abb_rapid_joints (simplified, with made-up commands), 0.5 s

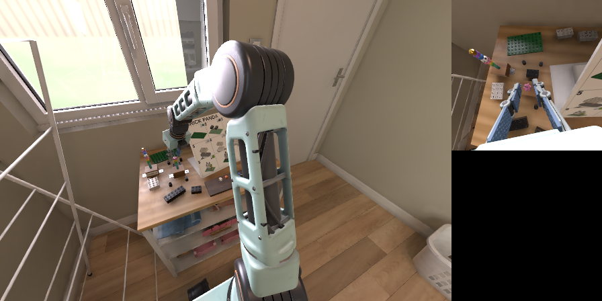R joints 14 22 24 102 -3 30 -12, 622 88 136, 44 17 -88, 35 -94 0, 31. Torso joints 146. Base. Camera 0 99 597, 72 -33 -60, -42 -91 0
MoveAbsJ [14.1,22.1,23.7,102.3,-3.5,30.2,-11.9], v10, fine, tool0;
g_MoveTo 31.1;
Set_torso [146.3];
Set_base [0.0,0.0,0.0];

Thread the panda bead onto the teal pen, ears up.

MoveAbsJ [30.1,12.5,32.0,115.4,10.9,28.7,-33.9], v200, fine, tool0;
g_MoveTo 28.1;
Set_base [-0.1,0.0,0.0];
